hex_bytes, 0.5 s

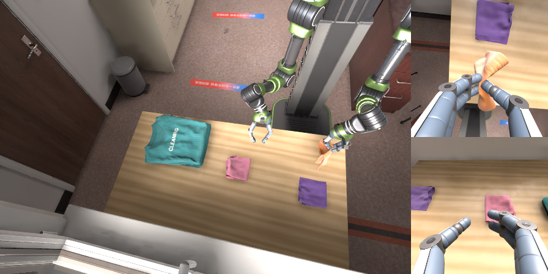R 144 1079 508, -16 67 -72, -98 -7 16, 30, tips 0 -24 145, 12 23 146, -12 23 146. L 476 1068 444, -3 99 -17, -98 0 21, 0, tips 0 11 145, 12 -4 147, -12 -4 147. Base. Camera 2022, -10 89 44, 99 11 0

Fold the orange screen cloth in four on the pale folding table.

8087ED800800800800C2A8008008008008008008008008008057E9800800800800FFF8008008008008008008008008007B1744800
